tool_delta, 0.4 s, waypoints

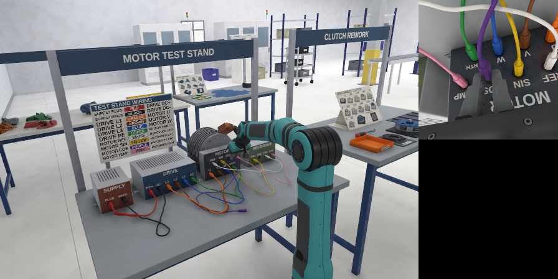R 99 610 1416, -28 82 51, -88 0 -48, 12. Base. Camera 735, -2 33 94, 100 5 0

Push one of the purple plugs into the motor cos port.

R491496529498500497488 B500500500
